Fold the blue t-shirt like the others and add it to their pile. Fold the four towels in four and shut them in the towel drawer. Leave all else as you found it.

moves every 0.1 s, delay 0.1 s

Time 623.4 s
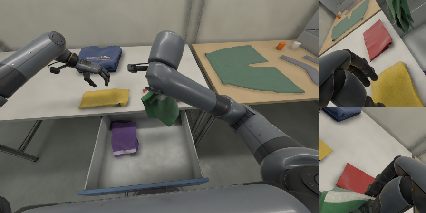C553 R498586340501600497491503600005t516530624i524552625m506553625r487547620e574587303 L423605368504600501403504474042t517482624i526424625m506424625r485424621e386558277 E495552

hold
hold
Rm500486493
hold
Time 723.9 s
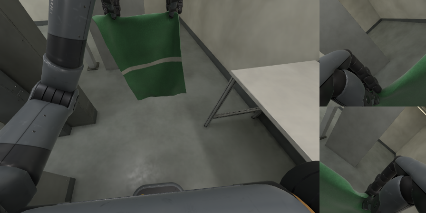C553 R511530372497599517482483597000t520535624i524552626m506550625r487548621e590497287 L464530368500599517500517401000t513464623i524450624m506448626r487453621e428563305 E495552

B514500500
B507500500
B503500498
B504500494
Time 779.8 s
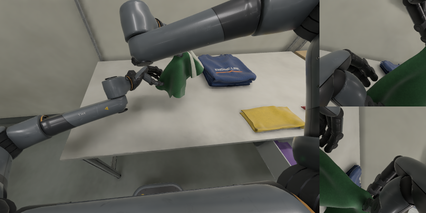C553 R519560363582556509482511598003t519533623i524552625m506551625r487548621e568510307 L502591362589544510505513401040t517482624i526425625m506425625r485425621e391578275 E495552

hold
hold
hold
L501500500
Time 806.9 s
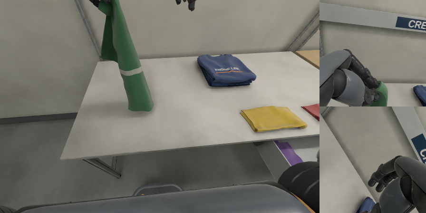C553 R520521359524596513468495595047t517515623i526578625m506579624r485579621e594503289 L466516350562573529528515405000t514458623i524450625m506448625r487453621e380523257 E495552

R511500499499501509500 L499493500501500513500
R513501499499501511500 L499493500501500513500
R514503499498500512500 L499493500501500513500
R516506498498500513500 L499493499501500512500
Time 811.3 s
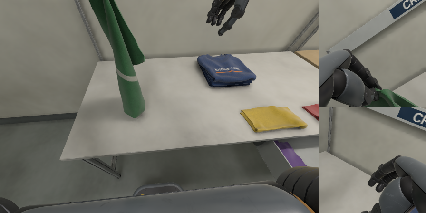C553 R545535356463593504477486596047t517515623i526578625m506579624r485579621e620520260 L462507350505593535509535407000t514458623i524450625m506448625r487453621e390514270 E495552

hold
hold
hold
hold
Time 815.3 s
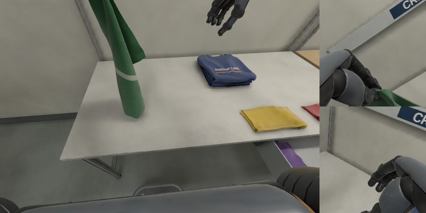C553 R545535356463593504477486596047t517515623i526578625m506579624r485579621e620520260 L462507350505593535509535407000t514458623i524450625m506448625r487453621e390514270 E495552

hold
hold
R497501500500500502500t500498500i500503500m500502500r500502500
R493503501499500504500
R489505502497501506500i500502500m500502500
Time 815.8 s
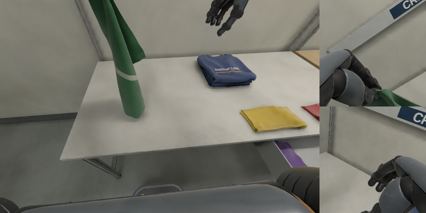C553 R543535356461592504477486596050t517514623i527580625m506580624r484580621e619520260 L462507350505593535509535407000t514458623i524450625m506448625r487453621e390514270 E495552

R485506503496501508500
R482507503496501510500
R481507503496502511500
R481507503496502511500
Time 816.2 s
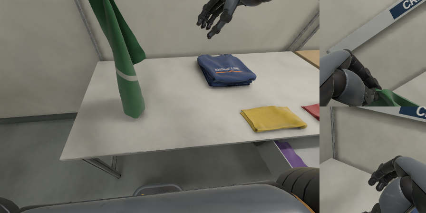C553 R536538357448586499481489598051t517513623i527581625m506581624r484581621e619520263 L462507350505593535509535407000t514458623i524450625m506448625r487453621e390514270 E495552

R481508503496501511500
R480508504496501512500
R480508504496501512500e497498507
R480508503496501511500
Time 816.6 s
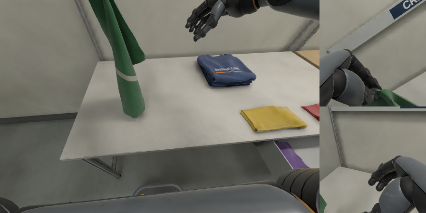C553 R526541359434575495484493599051t517513623i527581625m506581624r484581621e618520267 L462507350505593535509535407000t514458623i524450625m506448625r487453621e390514270 E495552

R480507503496502511500
R481509503496502511500
R481508503496501511500
R482507503496501511500
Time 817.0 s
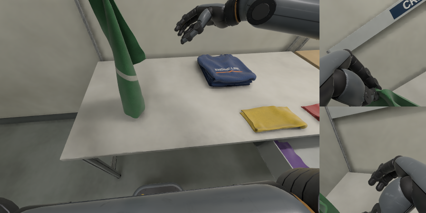C553 R517544360423563492488497599051t517513623i527581625m506581624r484581621e616521271 L462507350505593535509535407000t514458623i524450625m506448625r487453621e390514270 E495552

R483506503497502509500
R487505502497501507500
R491504500498501505500
R496501500499501503500
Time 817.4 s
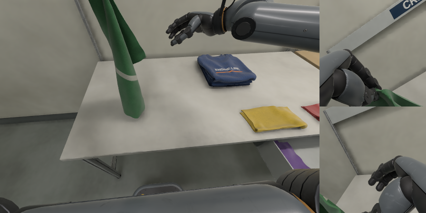C553 R511546361416554491490500599051t517513623i527581625m506581624r484581621e615522274 L462507350505593535509535407000t514458623i524450625m506448625r487453621e390514270 E495552

R499500500500500501500
hold
hold
hold
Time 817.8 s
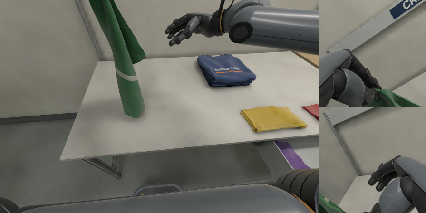C553 R511546361416553491490500599051t517513623i527581625m506581624r484581621e615522274 L462507350505593535509535407000t514458623i524450625m506448625r487453621e390514270 E495552

hold
hold
hold
hold
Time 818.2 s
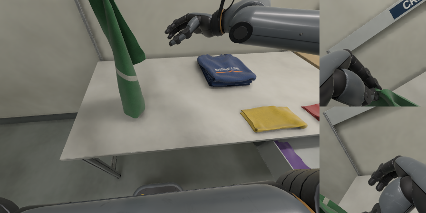C553 R511546361416553491490500599051t517513623i527581625m506581624r484581621e615522274 L462507350505593535509535407000t514458623i524450625m506448625r487453621e390514270 E495552

hold
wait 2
R498500498501501500500
R495500496502503500500
R492501493502504501500
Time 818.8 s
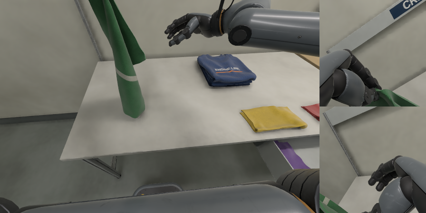C553 R510547361416553494492498600051t517513623i527581625m506581624r484581621e615522274 L462507350505593535509535407000t514458623i524450625m506448625r487453621e390514270 E495552

R489501490503505501500
R487501488504506501500
R485501487504507501500
R485501487504507501500
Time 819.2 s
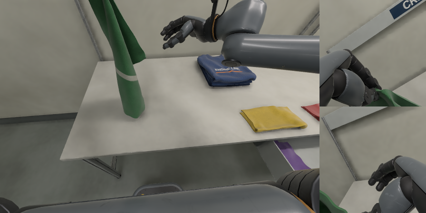C553 R505547356415553505501493600051t517513623i527581625m506581624r484581621e616525274 L462507350505593535509535407000t514458623i524450625m506448625r487453621e390514270 E495552

R485501488505507501500
R485501488505507501500
R485501488504507501500
R486501489504506501500e495505512
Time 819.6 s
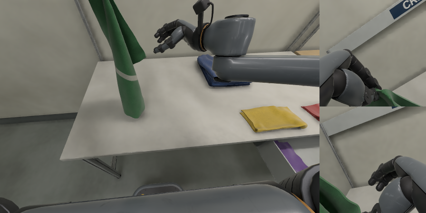C553 R498548352416552518512487598051t517513623i527581625m506581624r484581621e616529278 L462507350505593535509535407000t514458623i524450625m506448625r487453621e390514270 E495552

R488500491504505501500e495502511
R490501492503504501500
R494500495502503501500
R497500497
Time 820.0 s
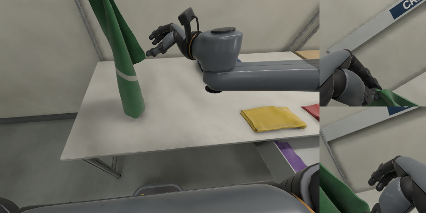C553 R494548349417550526519482597051t517513623i527581625m506581624r484581621e614530283 L462508350505593535509535407000t514458623i524450625m506448625r487453621e390514270 E495552

hold
hold
hold
hold
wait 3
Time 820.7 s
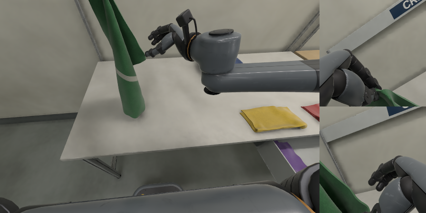C553 R494548348417550526519482596051t517513623i527581625m506581624r484581621e613530283 L462508350505593535509535407000t514458623i524450625m506448625r487453621e390514270 E495552

hold
R498501500t500506500i500495500m500495500r500495500
R495503501
R492505502i500495500m500495500r500495500
R490506504t500504500i500495500m500495500r500495500
R489506504i500498500m500499500
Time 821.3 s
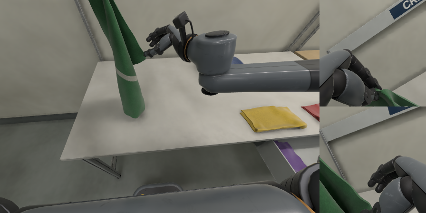C553 R491550349417550526519482597041t517518623i526576625m506576624r485576621e611532287 L462507350505593535509535407000t514458623i524450625m506448625r487453621e390514270 E495552

R488507504t501516497i499491499m500496499
R488507504t501500500i500499500m500500501
R488507504t501511498i499493499m500495500
R488507503t500494501i500503500m500500501
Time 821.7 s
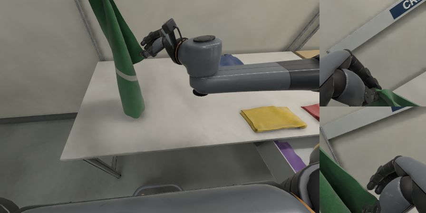C553 R486553351417550526519482597029t517526623i526570624m506573625r485572621e607535293 L462507350505593535509535407000t514458623i524450625m506448625r487453621e390514270 E495552

R489506503
R492505502t499493501i500504501
R495504502e494500505
hold
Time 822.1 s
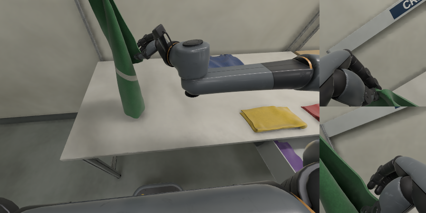C553 R482555352417550526519482597033t517522623i526572625m506572625r485572621e604537297 L462508350505593535509535407000t514458623i524450625m506448625r487453621e390514270 E495552

R499499500
hold
hold
Rt500502501i500497500m500497500r500498500
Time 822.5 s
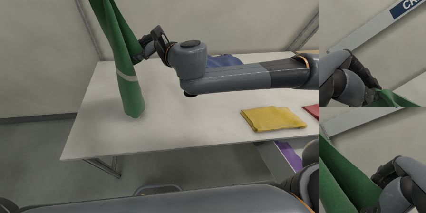C553 R481555353417550526519482596034t517522623i526572625m506572625r485572621e603536297 L462507350505593535509535407000t514458623i524450625m506448625r487453621e390514270 E495552

Rt500505501i499494500m500494500r500495500
Rt500505500
Rt500506500i499494500m500494500r500495500
Rt500506500i499494500m500494500r500496500
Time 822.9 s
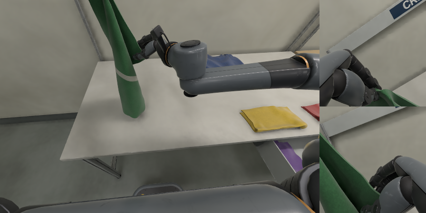C553 R481555353417550526519482596024t517526624i525567625m506567625r486568621e604536297 L462507350505593535509535407000t514458623i524450625m506448625r487453621e390514270 E495552

Rt500505500i499494500m500494500r500495500
Rt500506500i499494500m500494500r500495500
Rt500506500i499494500m500494500r500495500
Rt500506499i499493499m500494499r500495500
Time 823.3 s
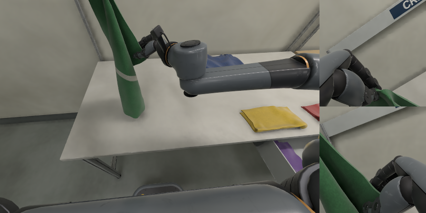C553 R481555353417550526519482596010t517533624i525560625m506559625r486562621e604536297 L462507350505593535509535407000t514458623i524450625m506448625r487453621e390514270 E495552

Rt500506499i499493499m500494499r500495500
Rt500505500i499494500m500494500r500495500
Ri500495500m500495500r500495500
Rt500506500i499493499m500494500r500495500
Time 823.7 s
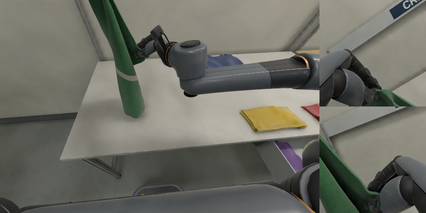C553 R481555353417550526519482596001t516536624i524554626m506553625r487556621e604536297 L462507350505593535509535407000t514458623i524450625m506448625r487453621e390514270 E495552

Rt501509498m500497499r501494500
Rt503526490i499484494m500491496r501494500
Rt506541479i498476488m500486492
Rt508546474i498472486m500484491
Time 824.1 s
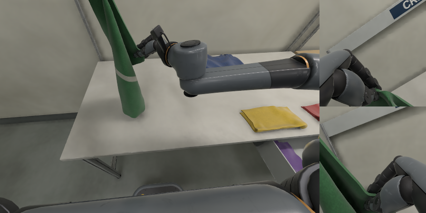C553 R481555353417550526519482596000t516537625i524552625m506552626r487549621e604536297 L462507350505593535509535407000t514458623i524450625m506448625r487453621e390514270 E495552

hold
Rt508544475
hold
hold
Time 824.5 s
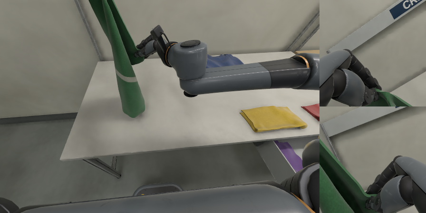C553 R481555353417550526519482596000t515539624i524550625m506552626r487548621e604536297 L462507350505593535509535407000t514458623i524450625m506448625r487453621e390514270 E495552

hold
hold
hold
hold
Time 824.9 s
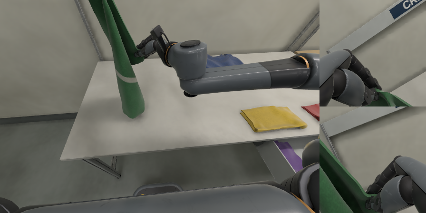C553 R481555353417550526519482596000t515539624i524550625m506552626r487548621e604536297 L462507350505593535509535407000t514458623i524450625m506448625r487453621e390514270 E495552

hold
hold
hold
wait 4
R504498501500500498500
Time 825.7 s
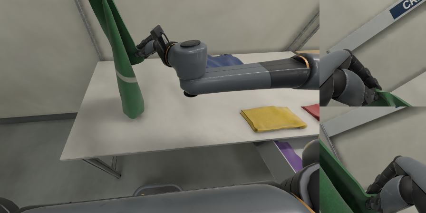C553 R481555353417550526519482596000t515539624i524550625m506552626r487548621e604536297 L462507350505593535509535407000t514458623i524450625m506448625r487453621e390514270 E495552

R508495503500498496500 L499500500500499500500
R512492505500497493500 L498500501499499500500
R515490506500496491500 L498500501499499501500
R517487507500495490500 L497500501499499501500
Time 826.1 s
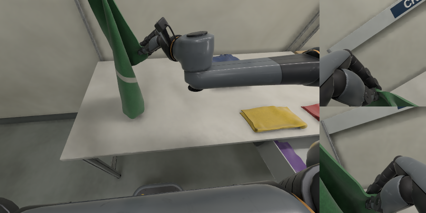C553 R486553355421557522513480597000t515539624i524550625m506552626r487548621e606531292 L462508350505594534511534406000t514458623i524450625m506448625r487453621e390514270 E495552

R518486508499495489500 L497501501499499500500
R517485508499495489500 L497502501499499500500
R516485508500494489500 L496502501499498501500
R515485509500494488500 L496502502
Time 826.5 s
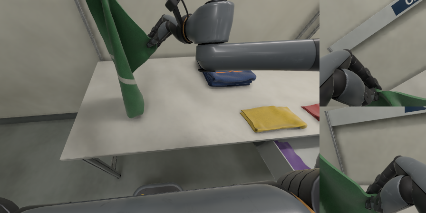C553 R494547358430569515502480598000t515539624i524550625m506552626r487548621e609522286 L460508351503594533512532406000t514458623i524450625m506448625r487453621e390514270 E495552

R514485509499495488500 L497502502500499500500
R512484509499495488500 L497503502499498500500
R509485508500495488500 L496503502
R506485507501496488500 L497503502499498501500
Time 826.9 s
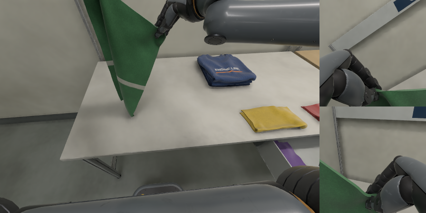C553 R500540362442581509490482598000t515539624i524550625m506552626r487548621e607515284 L459510352503595532514531406000t514458623i524450625m506448625r487453621e390514270 E495552

R505485507502497488500e490487503 L497503502498497501500
R504485507503497488500e490487503 L497503502498497501500
R504485507504498488500e490489503 L497505502498496501500
R504485507505498488500 L498506502498496501500
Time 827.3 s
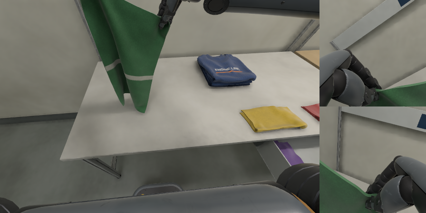C553 R502534365457589510482480596000t514539624i524550625m506552626r487548621e602510285 L457511352500596529519529406000t514458623i524450625m506448625r487453621e391514271 E495552

R504485508505498488500 L498506503498496501500
R503485508504498489500 L497507503499496502500
R502485507504499489500 L497508503499496502500
R501485507505499488500 L497509502498496501500
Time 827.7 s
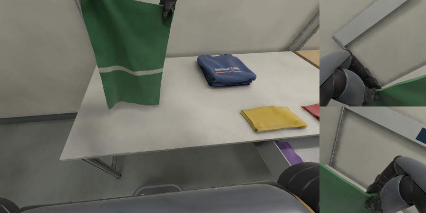C553 R504528368472595515476478594000t514539624i524550625m506552626r487548621e598507287 L456514354496596527524527407000t515458623i524450625m506448625r487453621e392514273 E495552

R500484507505498488500 L497509502498496501500
R500486507504498490500 L497509503498496501500e502498501
R500487506504498491500 L498508503498496501500
R500490505503499493500 L499506502
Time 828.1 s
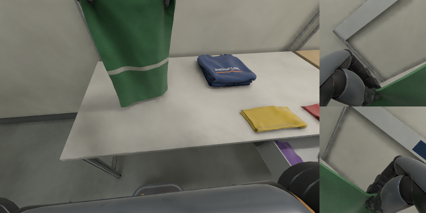C553 R505522372487597521469476592000t514539624i524550625m506552626r487548621e592503290 L455518355494597524529525407000t515458623i524450625m506448625r487453621e393514274 E495552

R500493503502500495500 L499504501499498501500
R499496501501500497500
hold
hold
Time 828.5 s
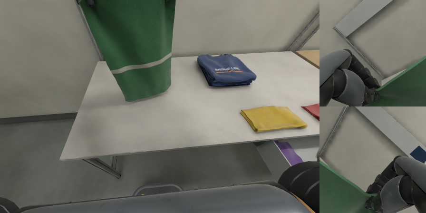C553 R505520373492597522468476592000t514539624i524550625m506552626r487548621e590502290 L454520355492597523530524408000t515458623i524450625m506448625r487453621e394514274 E495552

hold
hold
hold
hold
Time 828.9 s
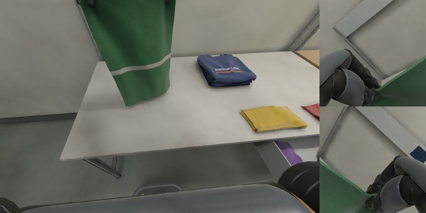C553 R505520373492597522468476592000t514539624i524550625m506552626r487548621e590502290 L454520355492597523530524408000t515458623i524450625m506448625r487453621e393514274 E495552

hold
hold
hold
hold
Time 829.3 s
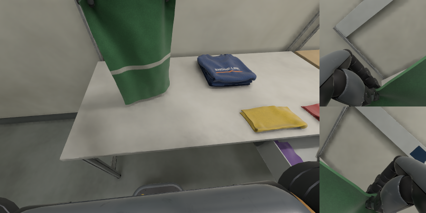C553 R505520373492597522468476592000t514539624i524550625m506552626r487548621e590502290 L454520355492597523530524408000t515458623i524450625m506448625r487453621e393514274 E495552

hold
hold
hold
hold
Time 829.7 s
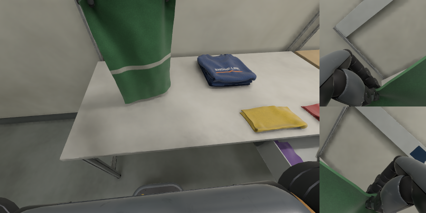C553 R505520373492597522468476592000t514539624i524550625m506552626r487548621e590502290 L454520355492597523530524408000t515458623i524450625m506448625r487453621e393514274 E495552

hold
hold
hold
hold
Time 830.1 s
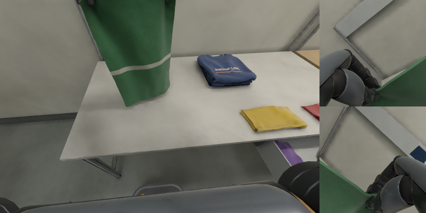C553 R505520373492597522468476592000t514539624i524550625m506552626r487548621e590502290 L454520355492597523530524408000t515458623i524450625m506448625r487453621e393514274 E495552

hold
hold
hold
hold
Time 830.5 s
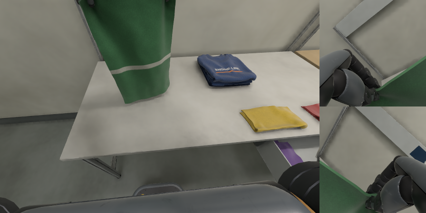C553 R505520373492597522468476592000t514539624i524550625m506552626r487548621e590502290 L454520355492597523530524408000t515458623i524450625m506448625r487453621e393514274 E495552

hold
hold
hold
hold
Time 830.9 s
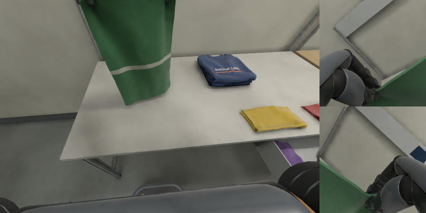C553 R505520373492597522468476592000t514539624i524550625m506552626r487548621e590502290 L454520355492597523530524408000t515458623i524450625m506448625r487453621e393514274 E495552

hold
hold
hold
hold
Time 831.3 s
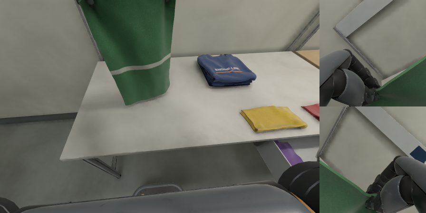C553 R505520373492597522468476592000t514539624i524550625m506552626r487548621e590502290 L454520355492597523530524408000t515458623i524450625m506448625r487453621e393514274 E495552

hold
hold
hold
hold
hold
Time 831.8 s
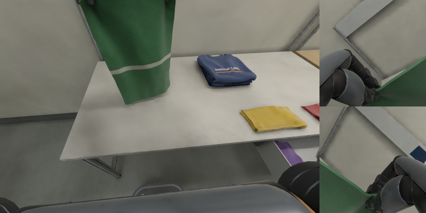C553 R505520373492597522468476592000t514539624i524550625m506552626r487548621e590502290 L454520355492597523530524408000t515458623i524450625m506448625r487453621e393514274 E495552

hold
hold
hold
R500500500501499500500
R497500502501498500500 L498500500501499500500
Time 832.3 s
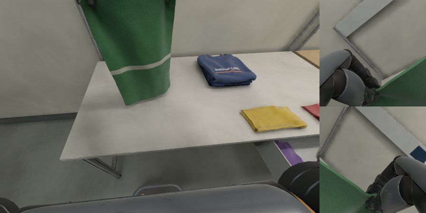C553 R505520373492597523468476592000t514539624i524550625m506552626r487548621e591502290 L454520355492597523530524408000t515458623i524450625m506448625r487453621e393514274 E495552

R494499505500497500500 L496500500501498500500
R490499509501495500500 L493499501500496500500
R487499512501494500500 L491499502501495501500
R485499514501493501500 L490499503501494501500
